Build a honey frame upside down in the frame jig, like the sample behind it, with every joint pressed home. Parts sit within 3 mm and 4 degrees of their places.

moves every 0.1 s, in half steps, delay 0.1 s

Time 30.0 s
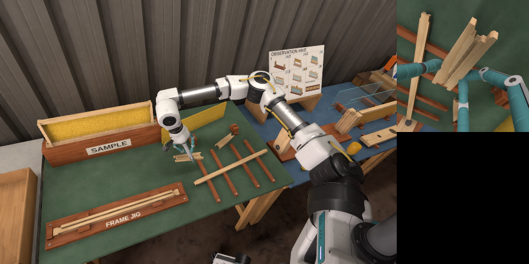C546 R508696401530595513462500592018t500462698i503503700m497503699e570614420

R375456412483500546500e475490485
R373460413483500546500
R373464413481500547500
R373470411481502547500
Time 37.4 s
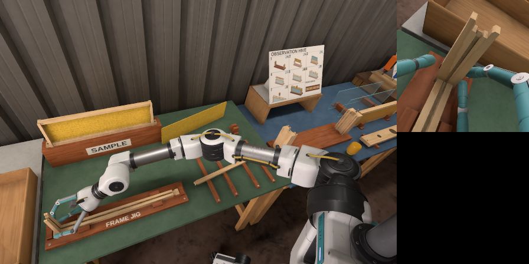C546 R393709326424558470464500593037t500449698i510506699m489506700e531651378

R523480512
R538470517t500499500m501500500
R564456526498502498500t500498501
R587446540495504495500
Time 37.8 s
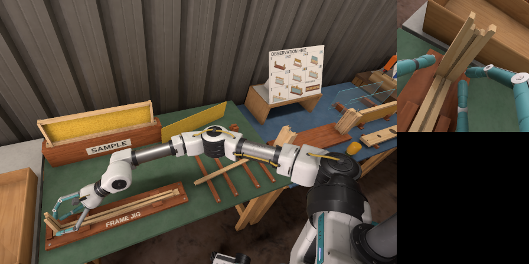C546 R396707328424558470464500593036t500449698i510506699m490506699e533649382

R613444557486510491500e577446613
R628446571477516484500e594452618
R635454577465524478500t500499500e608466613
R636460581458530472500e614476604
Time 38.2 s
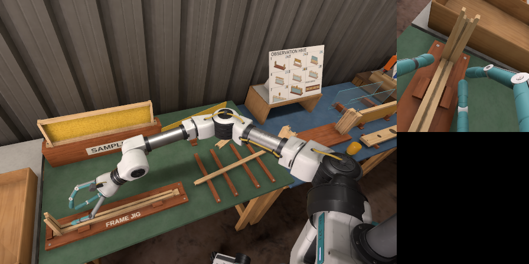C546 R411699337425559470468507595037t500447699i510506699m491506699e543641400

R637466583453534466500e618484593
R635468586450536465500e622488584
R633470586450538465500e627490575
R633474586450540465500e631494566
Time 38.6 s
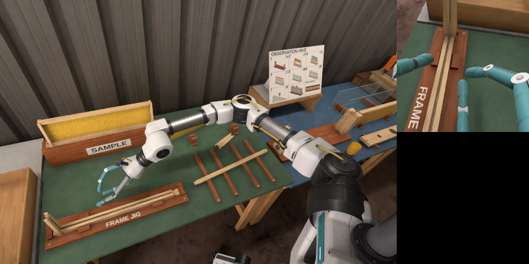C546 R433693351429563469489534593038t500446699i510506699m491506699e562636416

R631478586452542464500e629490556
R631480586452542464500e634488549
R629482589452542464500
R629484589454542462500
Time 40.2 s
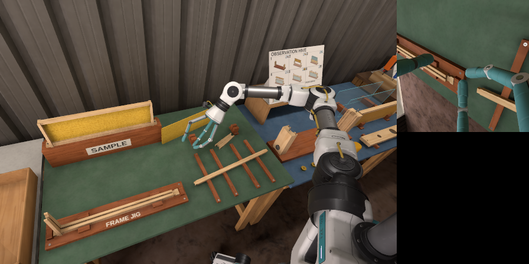C546 R517688410451578461587549491038t500446699i510505699m491506699e640627427

R626514594468552459500
R626518592470552461500e555492477
R626524592472550461500e547494481
R626530592474548462500e539496482
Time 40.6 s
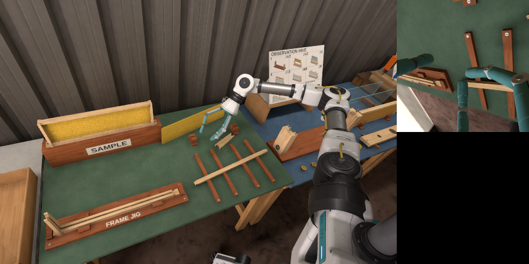C546 R537691425458581460587525459038t500446699i510505699m491506699e652625423

R626540592479542467500e530498486
R621556586482534473500
R602572574488524482500
R578584554493516487500
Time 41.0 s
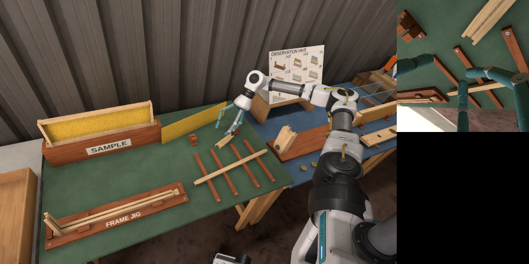C546 R557697440463583459577503436038t500446699i510505699m491506699e658624420

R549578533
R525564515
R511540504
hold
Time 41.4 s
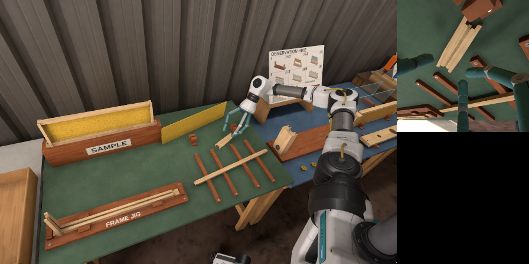C546 R567710448464584458573496431038t500446699i510505699m491506699e658624420

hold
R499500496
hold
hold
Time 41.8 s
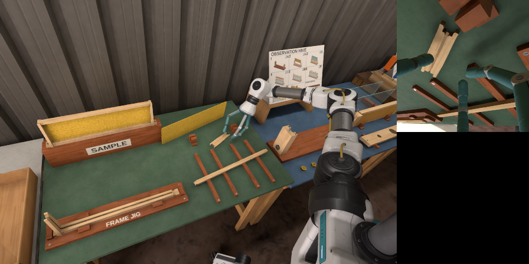C546 R568713448465584459572497431038t500446699i510505699m491506699e658624420

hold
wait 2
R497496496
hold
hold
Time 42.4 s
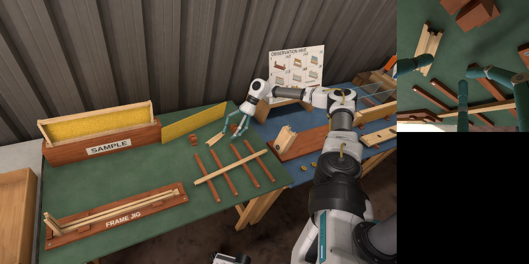C546 R567713448465584459572497431038t500446699i510505699m491506699e657624420

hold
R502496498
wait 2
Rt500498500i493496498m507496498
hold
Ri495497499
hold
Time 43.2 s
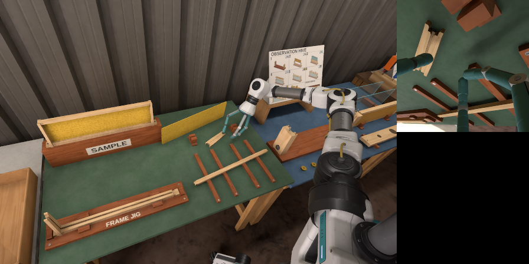C546 R567713448465584459572497431032t500444699i505502698m495502698e657625420

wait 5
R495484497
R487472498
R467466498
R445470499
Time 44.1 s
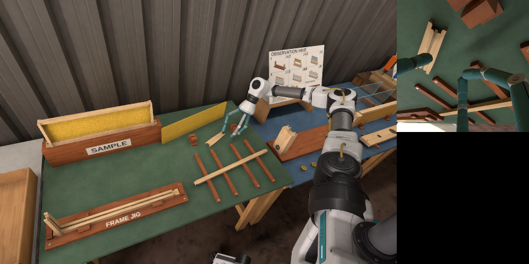C546 R566711448465584459572497431032t500444699i506502698m495502698e657624420

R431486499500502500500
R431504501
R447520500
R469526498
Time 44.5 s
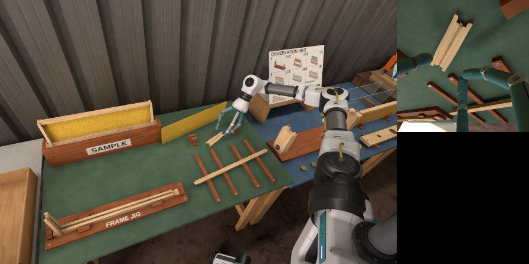C546 R556709449464584459572496431032t500444699i505502698m495502698e651626423

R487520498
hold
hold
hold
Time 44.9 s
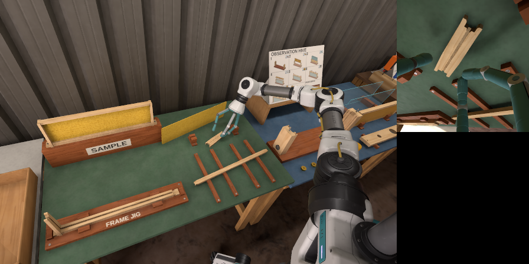C546 R553713449464584459572497431032t500444699i505502698m495502698e648627424

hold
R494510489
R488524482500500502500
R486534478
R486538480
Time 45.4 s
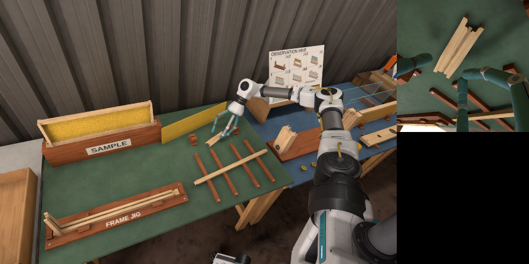C546 R552715447464584459572497431032t500444699i505502698m495502698e647628425

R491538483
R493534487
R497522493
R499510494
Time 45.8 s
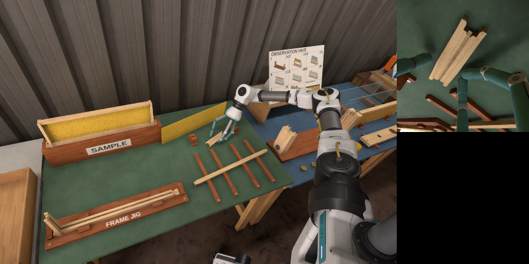C546 R550722445464584459572497431032t500444699i505502698m495502698e645629425

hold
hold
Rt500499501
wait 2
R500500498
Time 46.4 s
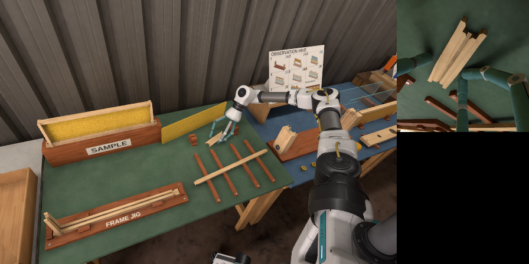C546 R550722445463584459572498430032t500444700i505502698m495502698e645629425

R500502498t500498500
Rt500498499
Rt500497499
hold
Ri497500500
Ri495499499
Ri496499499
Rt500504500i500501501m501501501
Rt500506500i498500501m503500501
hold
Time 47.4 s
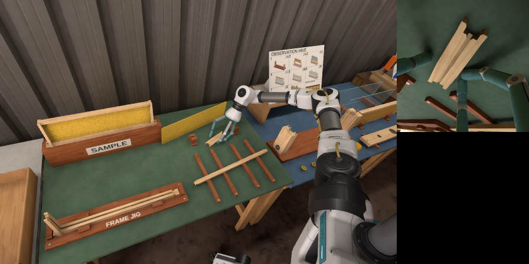C546 R550722445463584459572498430032t500445699i504502699m494503699e645629425

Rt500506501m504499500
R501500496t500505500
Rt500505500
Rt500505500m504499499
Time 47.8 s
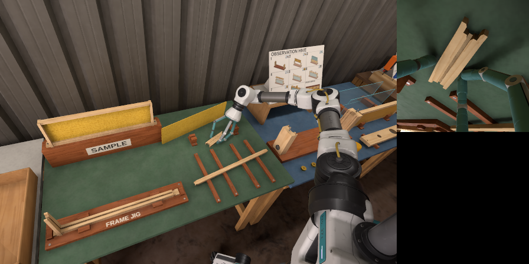C546 R550722445463584459572498430026t500452699i503502699m494502701e645629425

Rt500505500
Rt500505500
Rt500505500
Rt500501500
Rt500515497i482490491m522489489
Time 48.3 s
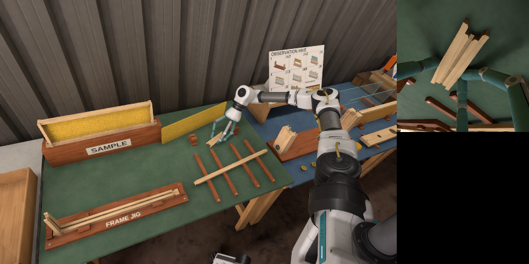C546 R550722445463584459572498430023t500456699i503502699m494502701e645629425

Rt500531493i465480479m539479477
Rt500543488i453473466m550473464
hold
R501496496t500541488i453473466m550472464
R501480496
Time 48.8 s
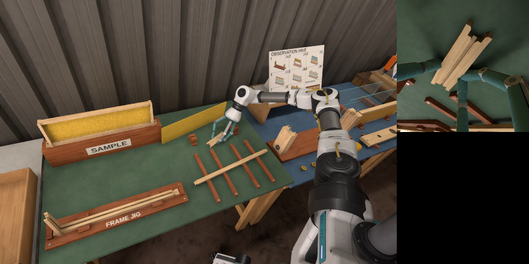C546 R550723445463584459572498430018t500460698i502501699m496502700e645629425

R499462494502498502500
R488438480505492507500t500533492i461477474m542476472
R476426462509482515500t500527494i466480479m537479477
R467428445515466526500
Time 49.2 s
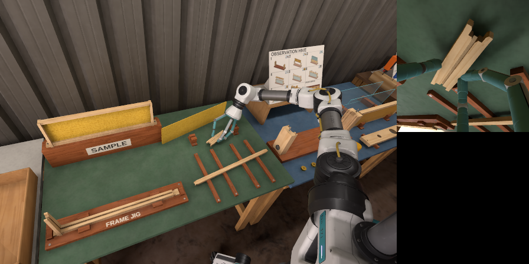C546 R549717444463584460573500432018t500461698i502502699m496502700e647628425

R459438437523454534500t500528494
R459448435528446539500
R456454433531442543500
R456460431533442544500t500530493i463478477m540477475
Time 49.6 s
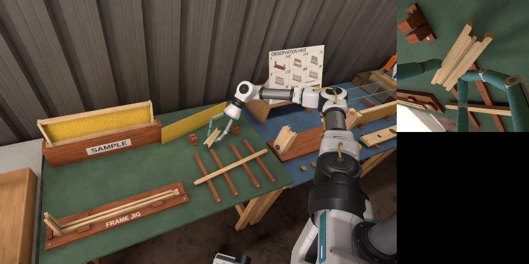C546 R542708435458581460586521453019t500460698i502502699m496502700e650626423

R456464431535442546500
R456466431537442546500t500529494i464479478m538478476
R456468431537444546500t500532493i461477475m542476473
R456470429539444545500t500536491i457475471m546474469
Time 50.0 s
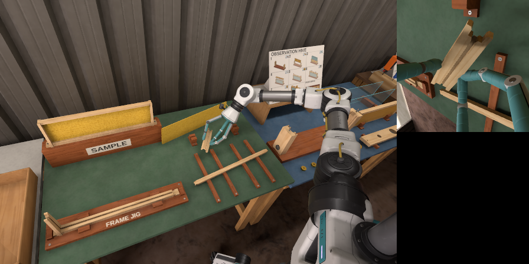C546 R535702424451578461587549489019t500460698i502502699m496502700e653625422

R456472429539446545500t500532492i461477475m542476473
R456472429541446545500t500530493i463478477m540478475
R456474429543446545500t500528494i465480479m537479477
R455476427545448544500e496510503
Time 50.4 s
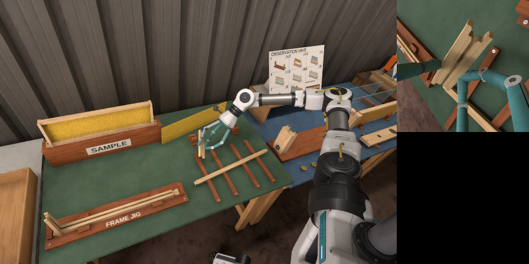C546 R527698414444573462570567526019t500460698i502502699m496502700e653625422

R455476427547448544500e493510503
R453478428547450544500e489510504
R453478428549450543500e485506507
R453480426549452543500e481506508
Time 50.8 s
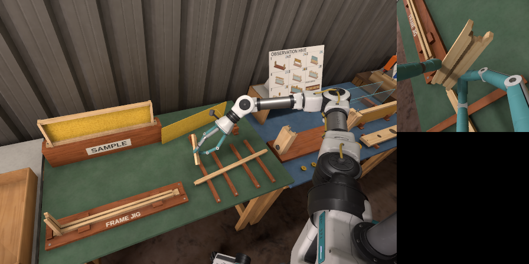C546 R519694403437569463541569560019t500460698i502502699m496502700e652626422

R453482426551452543500
R453484426553454543500
R453486426555454542500
R453488426555456542500
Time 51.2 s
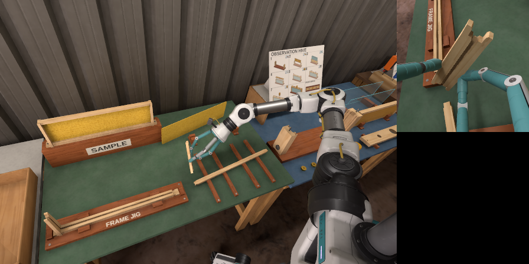C546 R511692392431564465507553584019t500460698i502502699m496502700e649627424

R452490424555456540500
R450494420557458540500
R447500417554462536500e432508519
R447516417545470530500
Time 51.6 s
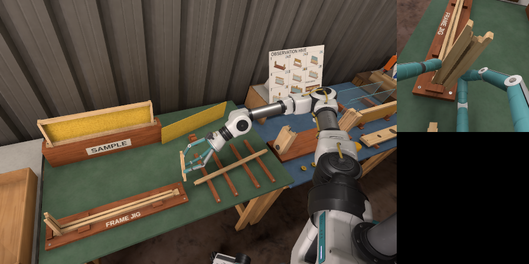C546 R502691379425557467473519594019t500460698i502502699m496502700e639629427

R450528422533478522500
R465542444519486513500
R481542467509494506500
R495532485
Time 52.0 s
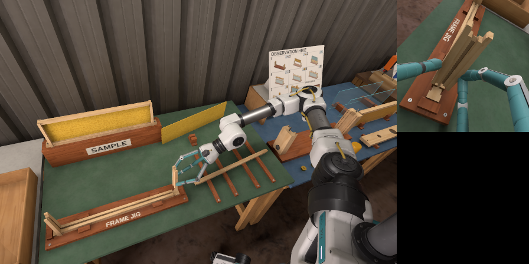C546 R495695370423555467463503593019t500460698i502502699m496502700e629630429

R500516492
hold
hold
hold
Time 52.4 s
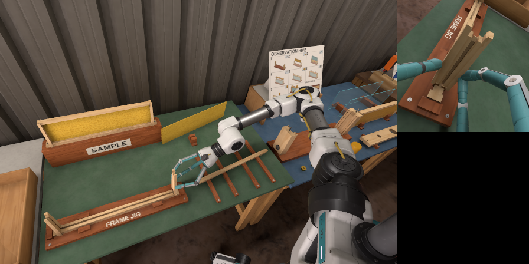C546 R495699370423555468463502593019t500460698i502502699m496502700e627631430

hold
hold
hold
R500498492
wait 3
R502504491504500499500
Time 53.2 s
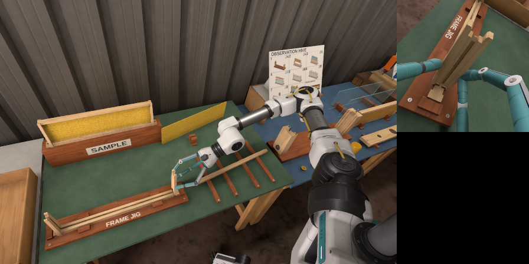C546 R495699369423555468463502593019t500460698i502502699m496502700e627631430

R503510493506502499500
R503514493
R503514493
R503516493
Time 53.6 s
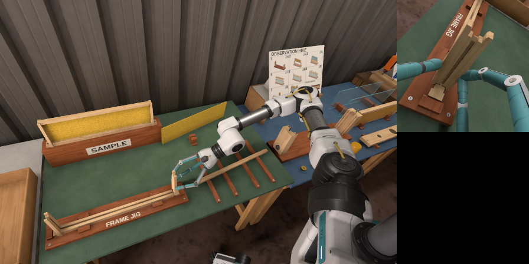C546 R495700369423555469463501593019t500460698i502502699m496502700e626632430

R501516494
R499516494
R499514494
R501512494
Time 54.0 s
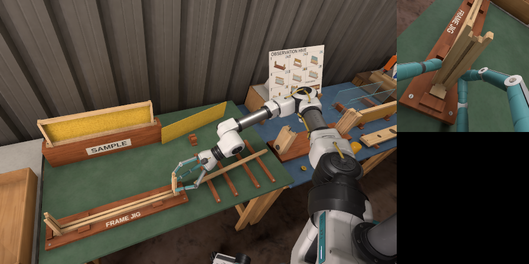C546 R495703369423556470464500593019t500460698i502502699m496502700e625633430

R501510494
R501508494
hold
hold
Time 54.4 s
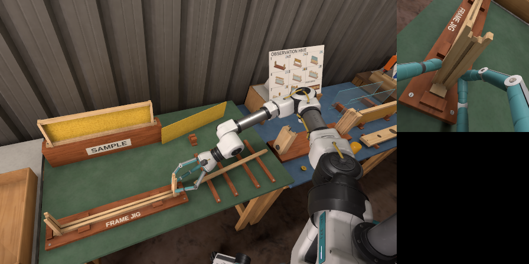C546 R495705369423556470464500593019t500460698i502502699m496502700e624633430

hold
hold
R501504494
R501510494500502500500
R501514494
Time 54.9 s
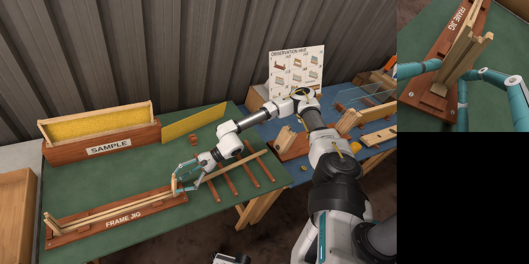C546 R495706369423556470464500593019t500460698i502502699m496502700e624633430

R503516493
R503518493t500532493i461477475m541476474
R501522496502500498500t500536491i456475471m545474469
Rt500540489i452472466m549471465
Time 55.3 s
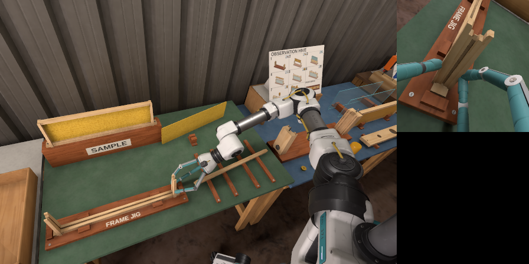C546 R495707369422555470465501594019t500461698i503502699m497502700e624634430

hold
R501514494
R501510494
R501506494
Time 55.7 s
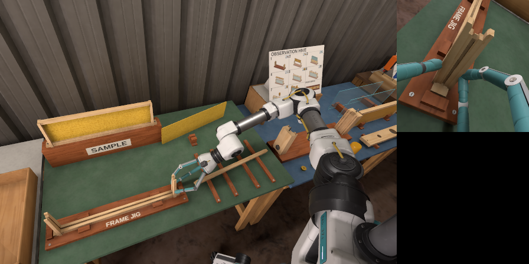C546 R495707369422555470465501594018t500461698i504502699m497502700e623634430

R501502494
hold
R501502494
hold
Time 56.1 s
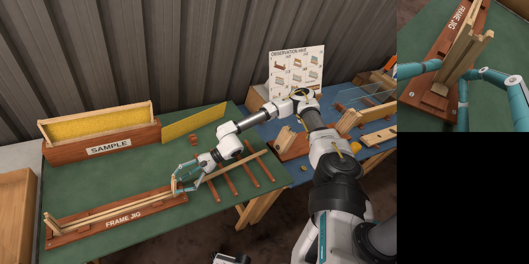C546 R495706369422556470465501594018t500461698i503502699m497502700e624634430

hold
Rt500504499i480488488m522487487
Rt500481500i507504500m494503499
Rt500477500i506504501m494504500
Rt500475499
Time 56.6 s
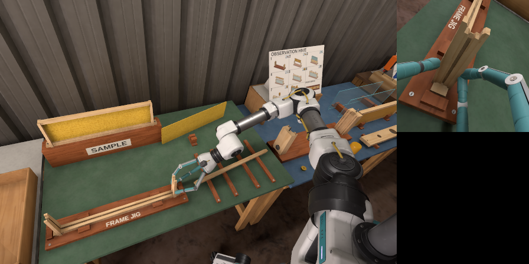C546 R495707369423556470464501593023t500455698i505500698m497500699e624634430

Rt500498501
Rt500510501
Rt500512502
hold
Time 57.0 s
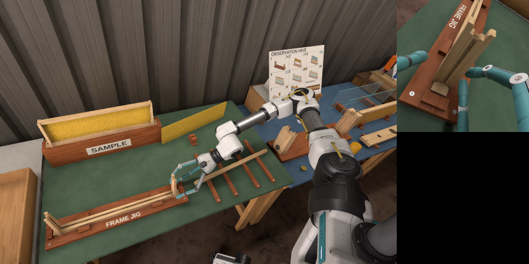C546 R495707369423556470464500593040t500441698i509505700m491506700e623634430

hold
R508494498t500503500i506504500m494503500
R517488503t500508500
R533476510t500512500
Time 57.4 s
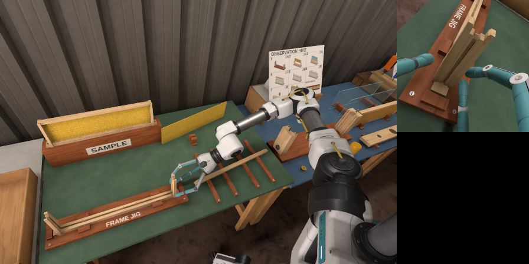C546 R495707369423556470464500593038t500447699i510506700m490506700e624634430

R546464517498502498500t500512500
R554454538489508494500t500512500
R555448561475518487500t500512500
R545448575459528479500t500512500
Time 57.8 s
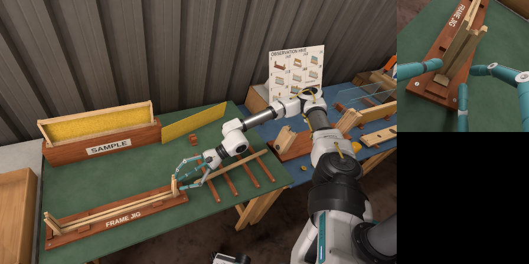C546 R501703373423557470466502594035t500462699i515509700m485509700e633631429

R534454579448536473500t500512500
R525458577443542470500t500512500
R521462575441544469500t500508498i489493496m511493496
R518466574441546467500t500501500i500500499m500500499
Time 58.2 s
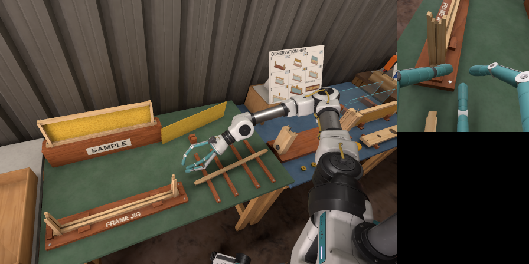C546 R508696386426560470484529594024t500479699i515509700m485509700e645628425

R515466577441548467500t500501501i503501501m497502501
R515468579440548465500t500501501m494504502
R513468579442548464500i502501501
R513472579444550464500
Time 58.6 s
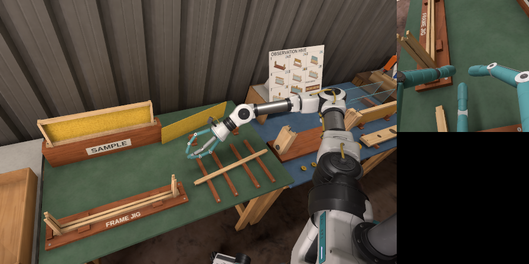C546 R511691398429563468516558580022t500482700i515508700m485508699e649627424

R511472579444550464500
R511474579446550464500
R509474580446552464500
R510474582448552463500
